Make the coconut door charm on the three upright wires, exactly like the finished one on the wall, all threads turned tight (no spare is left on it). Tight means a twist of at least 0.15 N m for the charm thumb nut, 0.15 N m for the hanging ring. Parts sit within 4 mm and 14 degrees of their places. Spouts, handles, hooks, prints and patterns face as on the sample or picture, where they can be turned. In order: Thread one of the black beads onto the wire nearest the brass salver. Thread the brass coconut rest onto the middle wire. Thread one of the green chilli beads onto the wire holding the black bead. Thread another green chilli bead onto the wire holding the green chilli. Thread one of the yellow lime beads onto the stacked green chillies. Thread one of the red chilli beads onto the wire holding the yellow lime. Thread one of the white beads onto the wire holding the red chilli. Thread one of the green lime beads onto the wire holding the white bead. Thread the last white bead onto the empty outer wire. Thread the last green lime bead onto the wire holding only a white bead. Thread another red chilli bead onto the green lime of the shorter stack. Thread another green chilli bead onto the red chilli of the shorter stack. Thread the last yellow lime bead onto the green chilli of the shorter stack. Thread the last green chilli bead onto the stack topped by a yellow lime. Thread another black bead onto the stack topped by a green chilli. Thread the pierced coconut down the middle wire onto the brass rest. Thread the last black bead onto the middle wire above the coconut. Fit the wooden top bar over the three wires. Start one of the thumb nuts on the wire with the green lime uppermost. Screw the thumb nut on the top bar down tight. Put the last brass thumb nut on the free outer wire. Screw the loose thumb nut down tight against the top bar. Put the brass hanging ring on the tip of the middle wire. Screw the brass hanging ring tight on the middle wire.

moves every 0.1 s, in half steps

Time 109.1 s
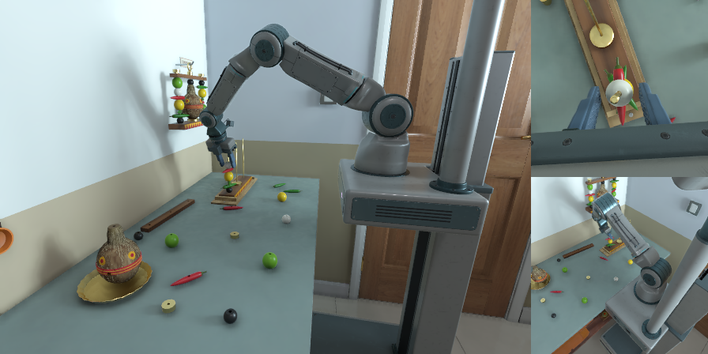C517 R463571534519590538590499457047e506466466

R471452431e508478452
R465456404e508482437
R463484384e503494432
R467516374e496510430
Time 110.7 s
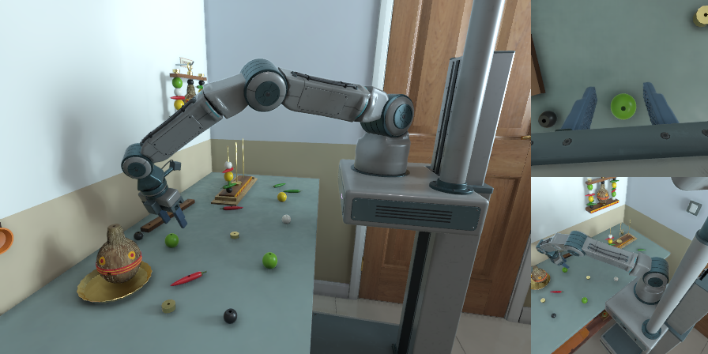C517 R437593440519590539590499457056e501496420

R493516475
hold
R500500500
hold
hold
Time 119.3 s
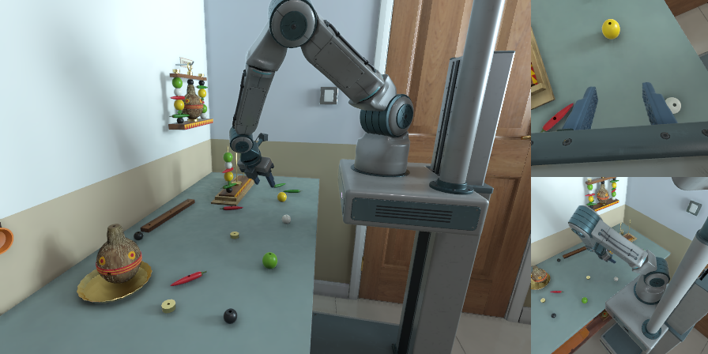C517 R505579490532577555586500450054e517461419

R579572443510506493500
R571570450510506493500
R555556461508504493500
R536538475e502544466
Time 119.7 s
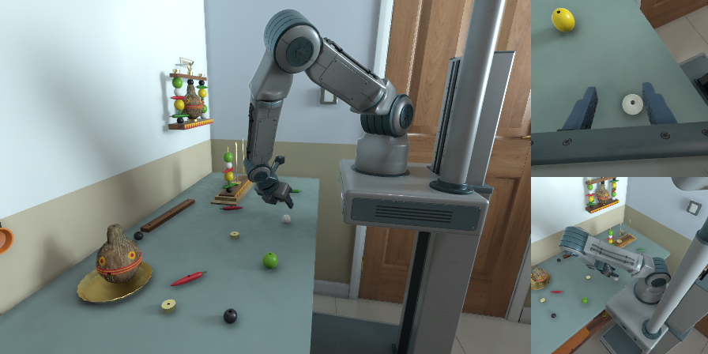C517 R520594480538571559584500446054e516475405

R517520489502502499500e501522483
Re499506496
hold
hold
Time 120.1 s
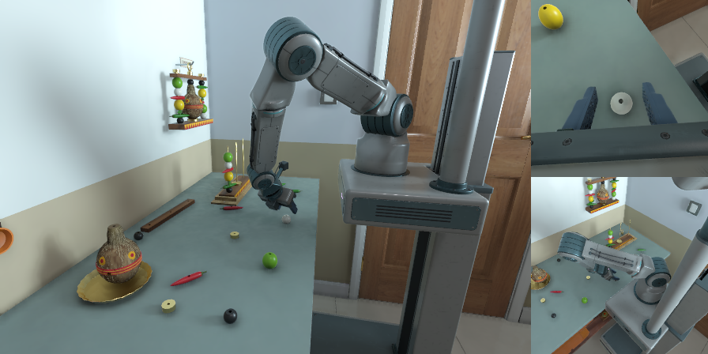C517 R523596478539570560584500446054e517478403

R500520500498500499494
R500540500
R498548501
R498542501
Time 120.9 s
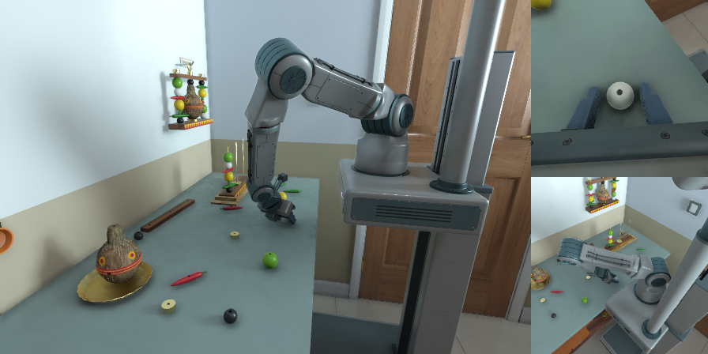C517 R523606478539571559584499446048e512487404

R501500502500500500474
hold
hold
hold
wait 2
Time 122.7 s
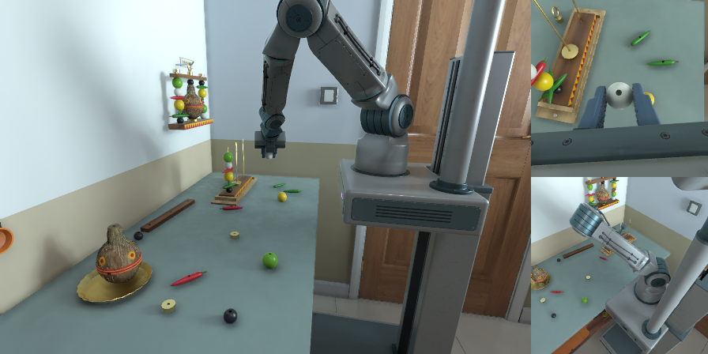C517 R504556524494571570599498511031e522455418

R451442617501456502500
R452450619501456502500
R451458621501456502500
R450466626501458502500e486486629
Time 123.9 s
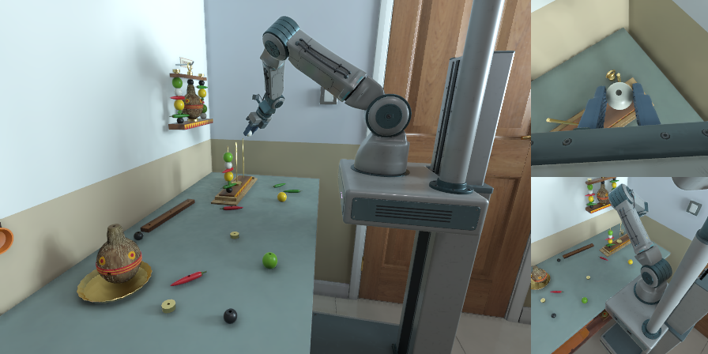C517 R480546586447572546565499576031e515459483

R498500499501500502500
hold
hold
hold
R500500500
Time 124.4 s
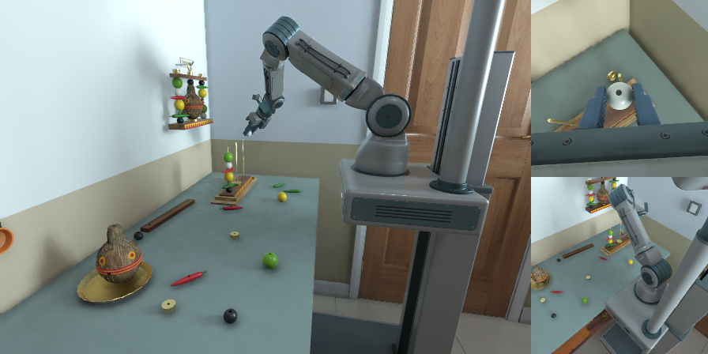C517 R479546586447571546565499576031e515459483

R492500509
R475502522
R465508529
R467514529
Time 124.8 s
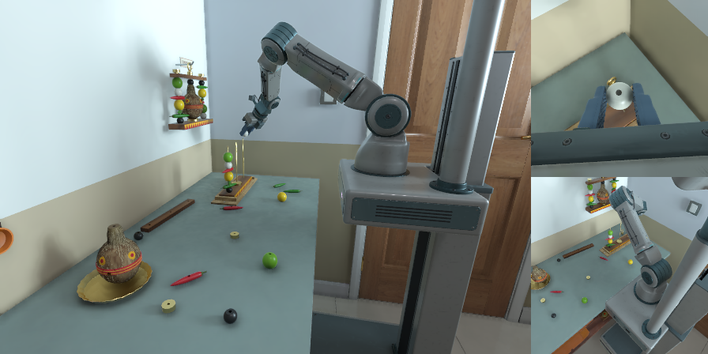C517 R474547591447571546565500576031e514462486

R477510520
R490504509
hold
R500500500
hold
R500502500
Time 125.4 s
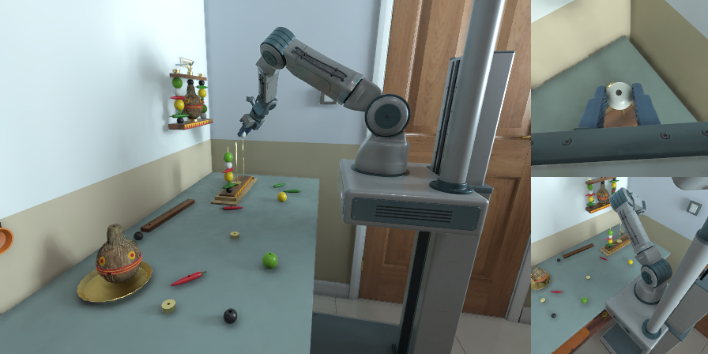C517 R472548593447571546565499576031e513465488

R500506500
R500510500
R500510500
R500510500
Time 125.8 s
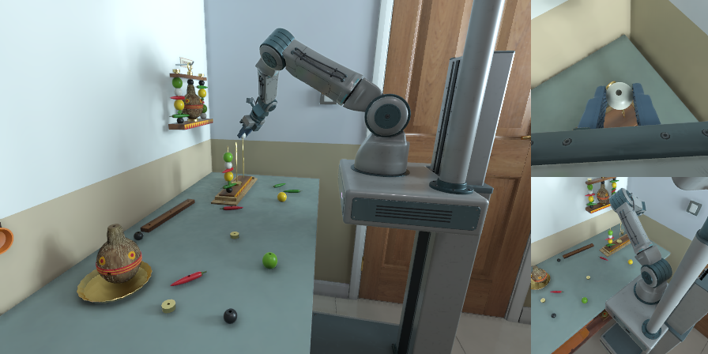C517 R472549593447571546565499576031e513466489

R502510499
hold
hold
hold
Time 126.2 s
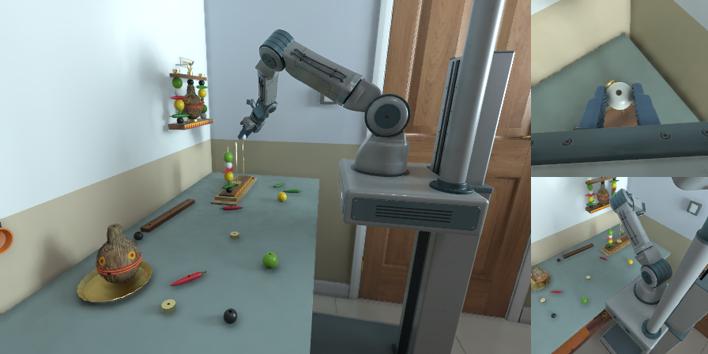C517 R472551593447571546565499576031e512467489

R498522501
R498552501
R500582500
R500602500
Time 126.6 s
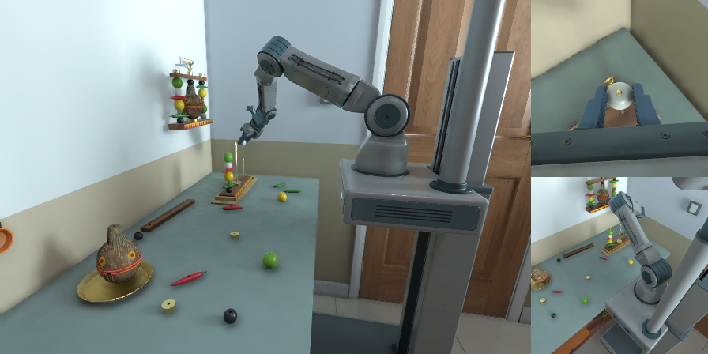C517 R472561593447571546565500576031e510472491

R500612500
R500612500e476584518
R499610498e479586515
R500606500e484588515
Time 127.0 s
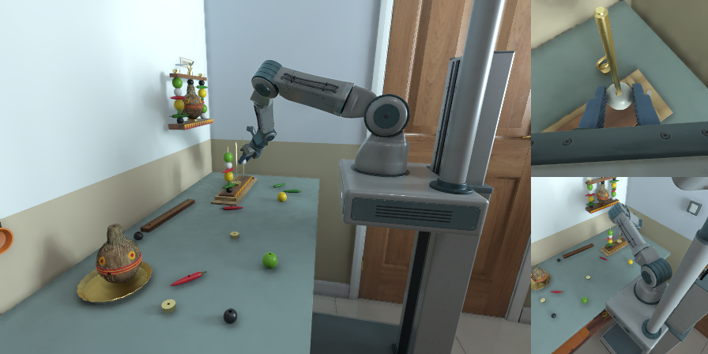C517 R472585592447571546565500576031e505490495

R502588499
R502562499
R499530498
hold
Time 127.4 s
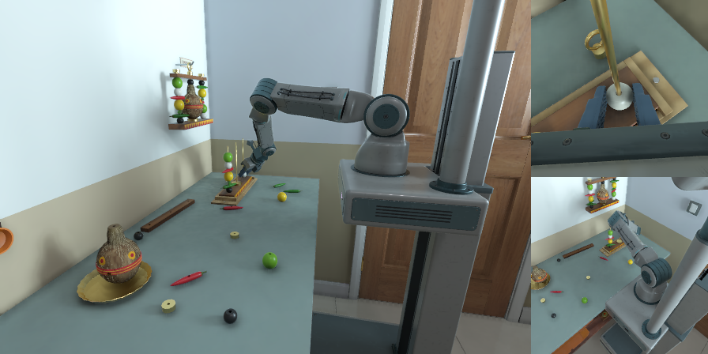C517 R472599592447571546565500576030e504501497

R500498500
hold
hold
hold
R500500500500500500516
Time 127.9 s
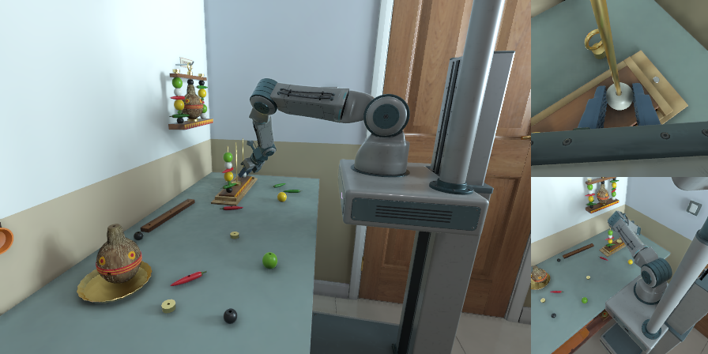C517 R472599592447571546565500576035e504501497

hold
hold
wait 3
R513484488500500500510
R527466473
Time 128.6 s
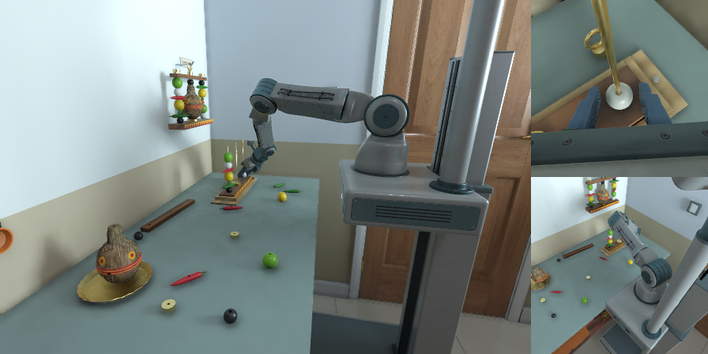C517 R473598592447571546565500576056e504500496

R544450451500502500500
R552446428498504501500
R542460402500510500500
R528482383500516500500
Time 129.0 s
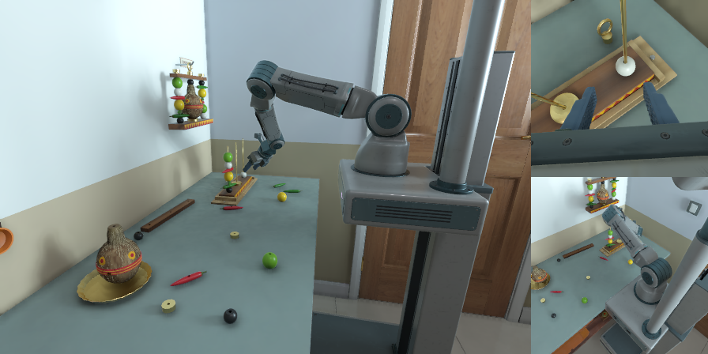C517 R483588577448571548568500573056e501488484

R520496373499518498500
R520500371499520498500
R520500371500520500500
R518500371500520500500
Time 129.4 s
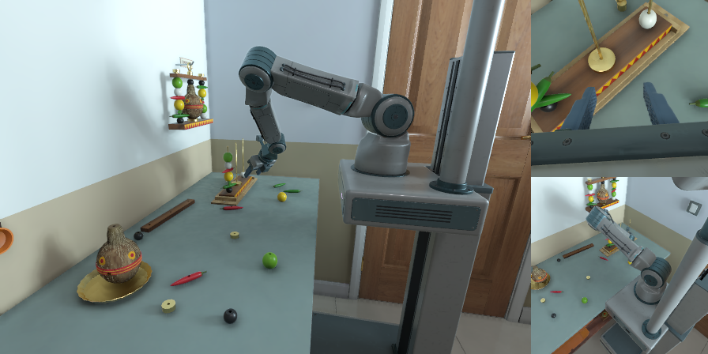C517 R487587550456571555577500563056e498482457

R520502371500520500500
R520504373500520500500
R519504373499520498500
R519504373499520498500
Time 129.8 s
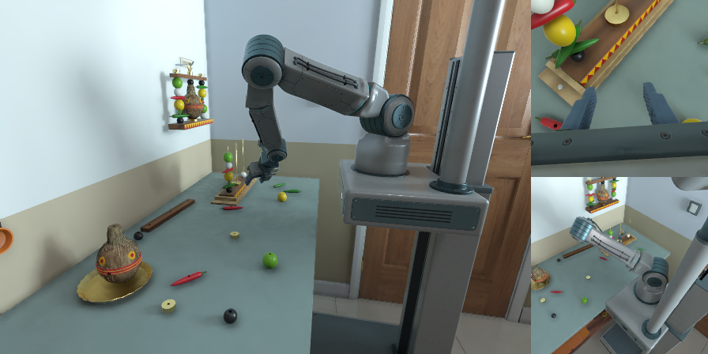C517 R490587526463571560585500553056e503481427

R520504373500520500500
R520504371500518500500
R518506371500518500500
R519506373500520500500
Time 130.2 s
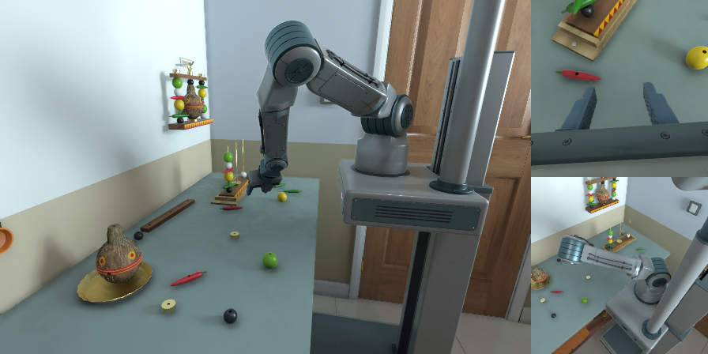C517 R495588495473571565592500539056e519481398

R519508373500520500500
R519508373499520498500
R520510373499520498500
R520510371500520500500e616532426
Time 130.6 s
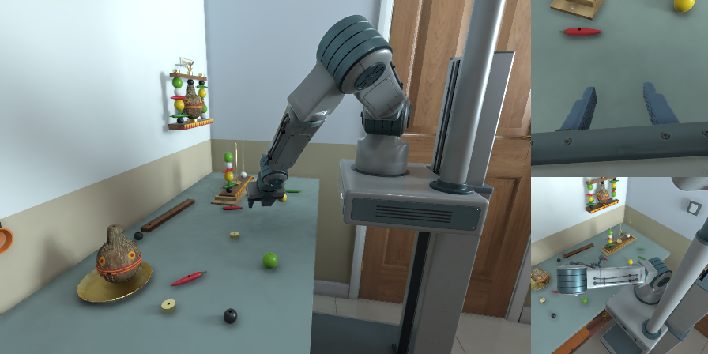C517 R499589467483571569597499524056e543485376

R520512371500520500500e609536438
R519512373500520500500e593532455
R519514375499520498500e574528469
R519514375499520498500e562526477
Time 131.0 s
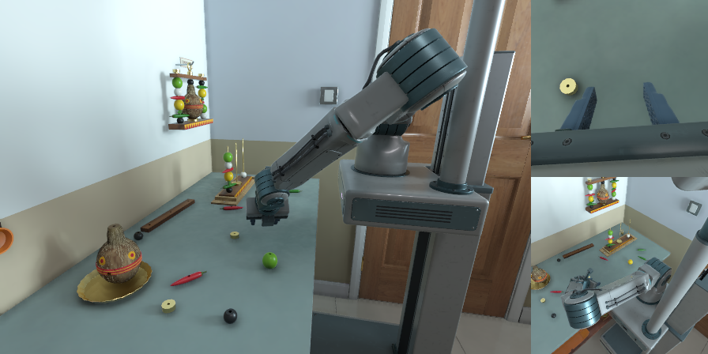C517 R503592440493571571600500510056e564492365

R520514377500518500500e547526484
R519514388500518500500e534526488
R514512412499514498500
R508510441499510498500
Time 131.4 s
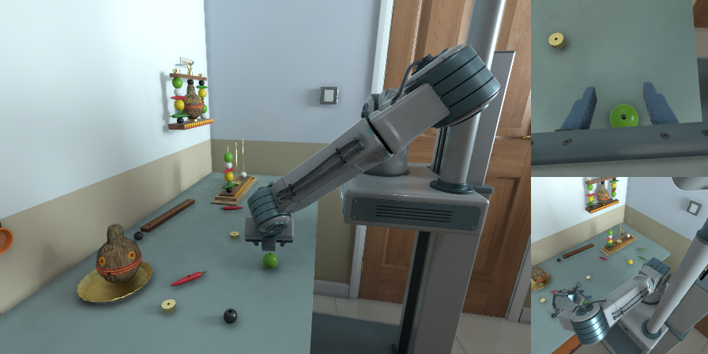C517 R507594418501570571600500498056e573497362

R503504474
R500502494
hold
hold
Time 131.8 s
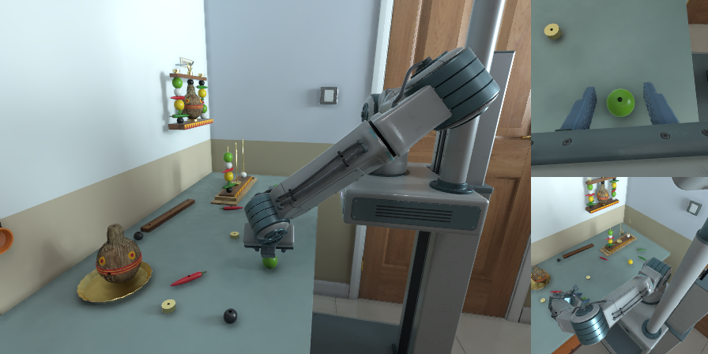C517 R507595412504570571600499495056e572498362

R498520501
R498540501
R498548501
R500542500e495534497
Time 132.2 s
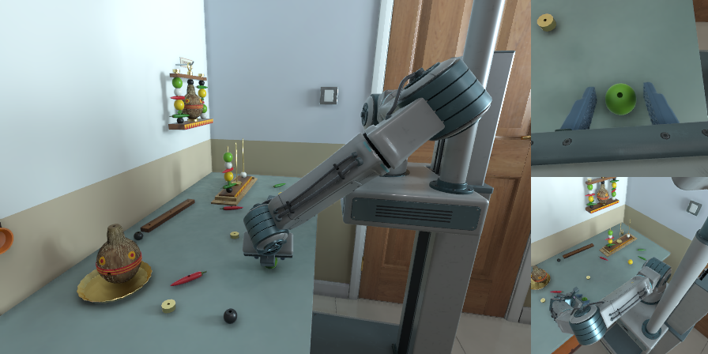C517 R507601412504570571600499495056e570502362

R501526502
hold
R500500500
hold
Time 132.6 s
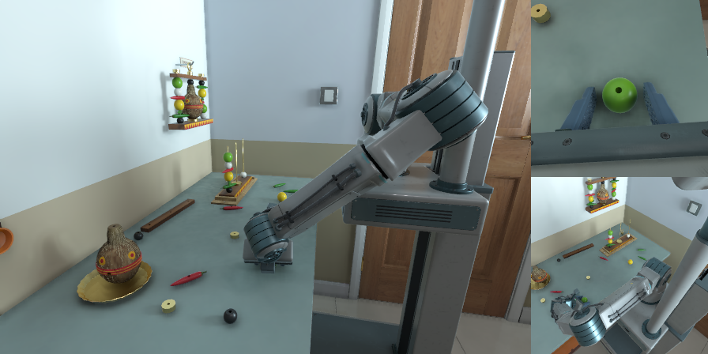C517 R507606412504570571600499495056e570505362

R500498500500500500474
hold
hold
hold
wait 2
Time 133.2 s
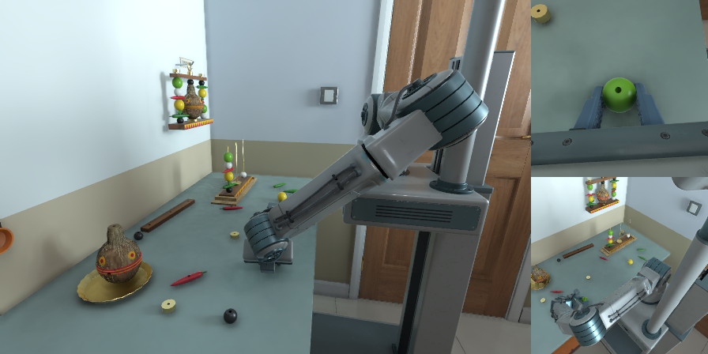C517 R507605412504570571600499495036e570505362

R500478500
R500452506
R493430533500496500500
R488420564500492500500e505440509
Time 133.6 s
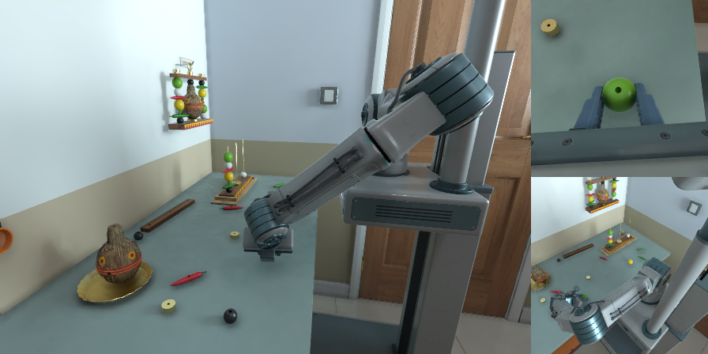C517 R507599413504571571600499496036e571498363

R483420591500490500500e496438514
R481426604500488500500e484442517
R479430611502488499500e471442523
R477430611502488501500e463440530
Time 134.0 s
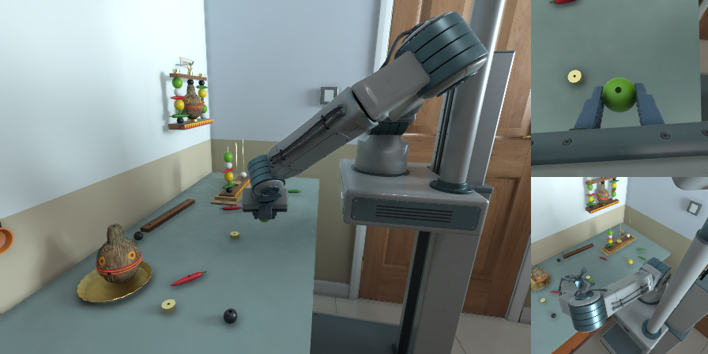C517 R503580436498571571600499504036e567484367

R477432611501488502500e462440532
R477434613500486500500e457442538
R478438615502486499500
R478442615502488501500
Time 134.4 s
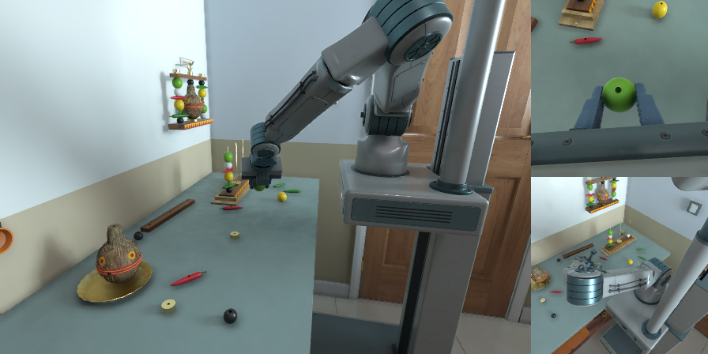C517 R498566460491571570599499514036e557471375

R477446618501488502500
R477450620500488500500
R476454622500488500500
R476458622500486500500
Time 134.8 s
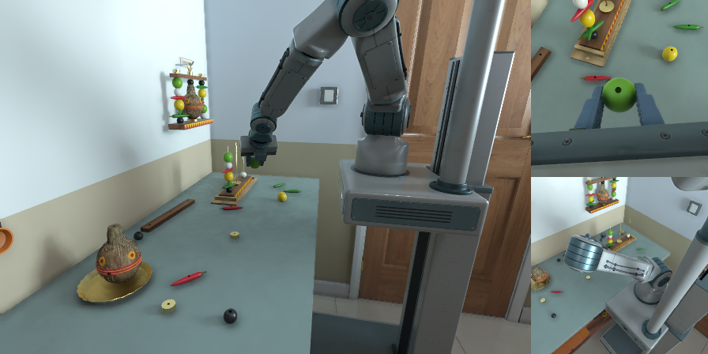C517 R494557483485571569598499522036e543458392

R476462622501486502500
R476466624501488502500
R475468624502488499500
R475472624502488499500
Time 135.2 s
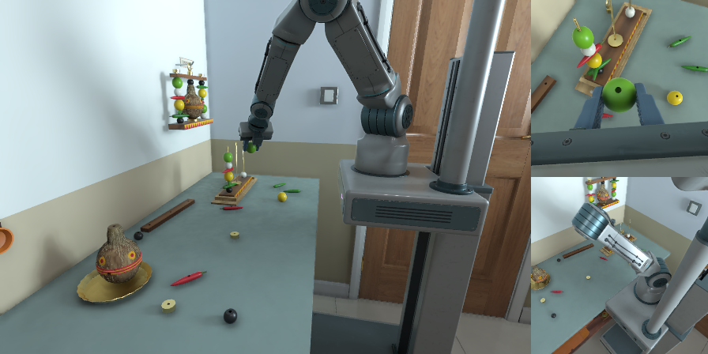C517 R488548512478571567595499532036e532448415

R475474626501486502500
R475476626499486502500
R475478626500488500500
R475482626500488500500
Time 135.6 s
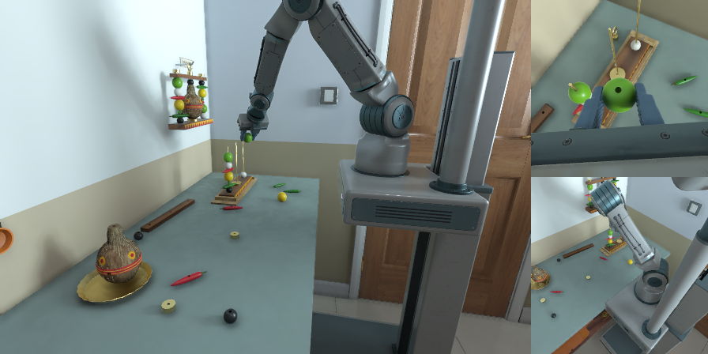C517 R482543540472571564591499541036e527441444

R475486626500488500500
R478490630501488502500
R478496628499486502500
R475504626498486501500
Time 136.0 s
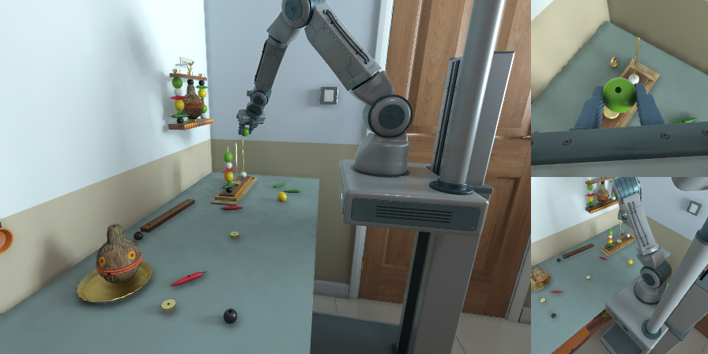C517 R477541567466571561587499550036e530441474

R476510624500488500500
R477516611501490502500
R484522580501492502500
R491526547
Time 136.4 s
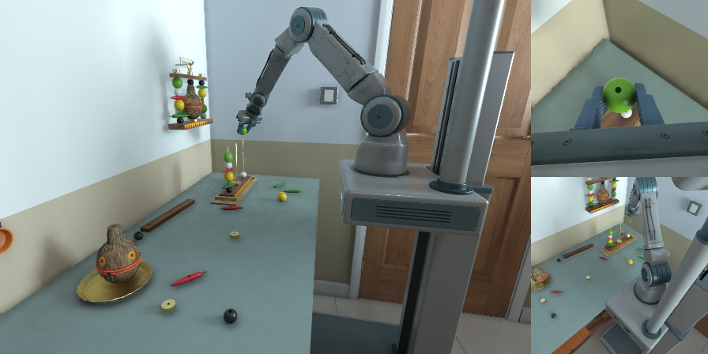C517 R473544591461571559583499556036e536447500

R494520516498498501500
hold
hold
hold
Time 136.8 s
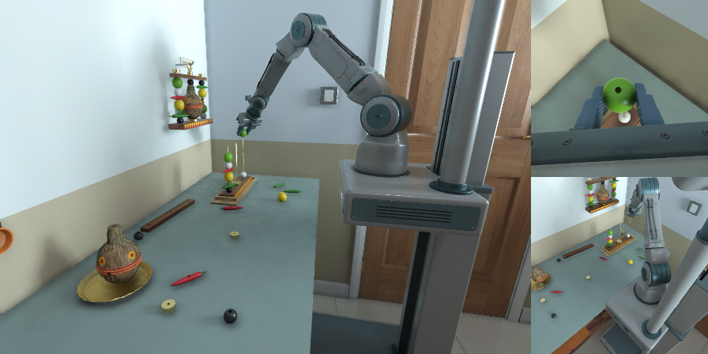C517 R472546593460571558582500557036e537449504

hold
R500500500
R500502500
R500506500
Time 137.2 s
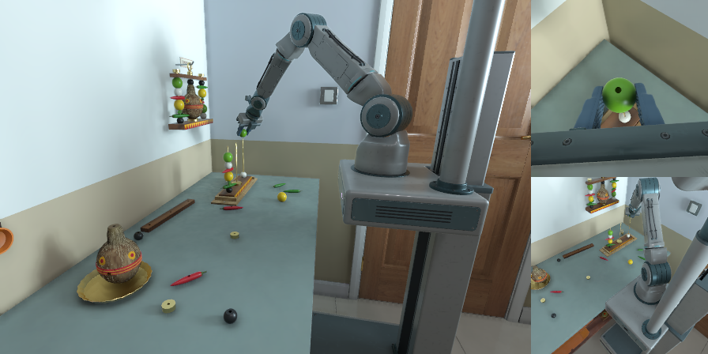C517 R472547593460571558582500557036e537449504

R500510500
R500512500
R500512500
R500510500
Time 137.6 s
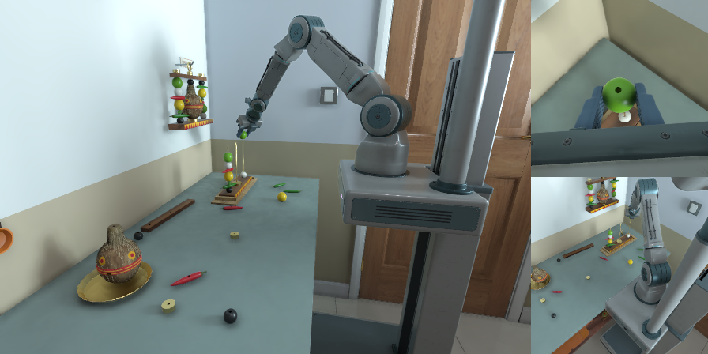C517 R472549593460571558582500557036e535451504

hold
hold
hold
R500520500
R500542500
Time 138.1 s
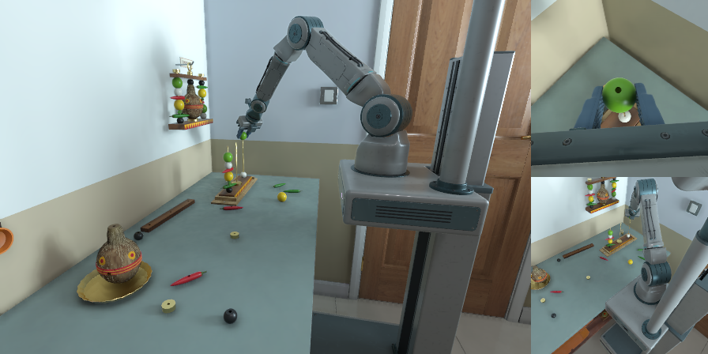C517 R472551593460571558582500557036e534452504

R500570500
R500586500502500499500
R500596500
R499598498
